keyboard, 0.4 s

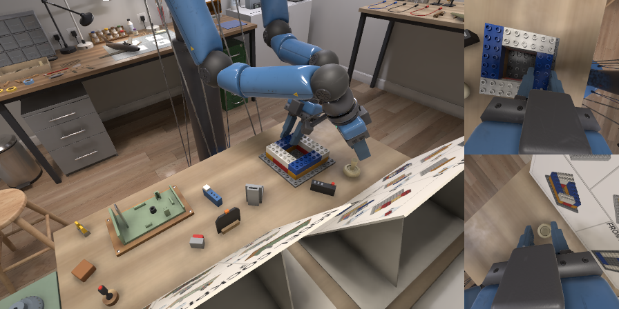R 293 443 500, 50 87 3, 7 -1 -100, 37. L 137 481 611, -39 88 -27, -55 1 83, 31. Base. Camera 530, -5 66 75, 100 8 0

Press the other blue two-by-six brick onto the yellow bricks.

R> d1 f7 L> r2 x11
